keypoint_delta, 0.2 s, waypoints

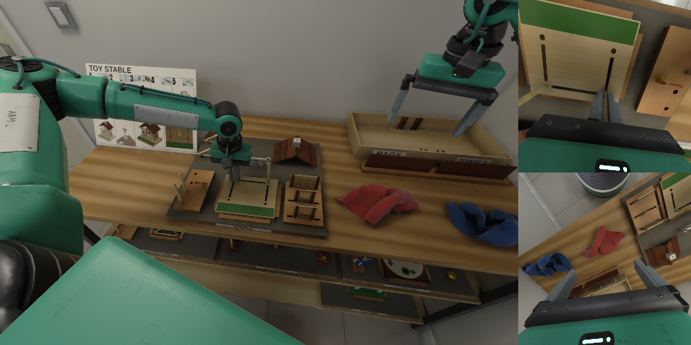R 339 259 387, 0 100 1, -90 0 44, 110. L -80 516 475, 0 100 0, -99 0 14, 9. Camera 573, 0 72 69, 100 0 0

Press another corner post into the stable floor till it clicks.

R499500501501500498501501498 L500502501482500501517500497
